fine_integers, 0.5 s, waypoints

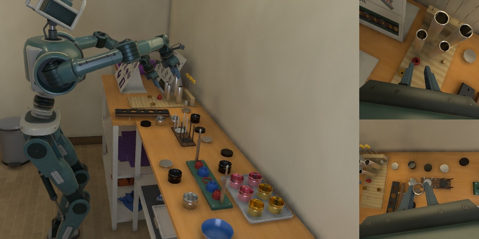R 630 -11 325, 49 12 -87, 26 -96 1, 27. L 634 430 115, 48 13 -87, 25 -97 -1, 27. Base. Camera 145 -1603 830, 29 86 -41, 96 -27 9
62987,-1150,32525,-29499,-3989,-7947,2685,63391,43048,11464,-29427,-3747,-7752,2747,0,0,0

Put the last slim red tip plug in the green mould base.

62997,-1149,32536,-29485,-3969,-7938,46,66037,44430,5966,-29405,-3738,-7809,2747,-13,19,4
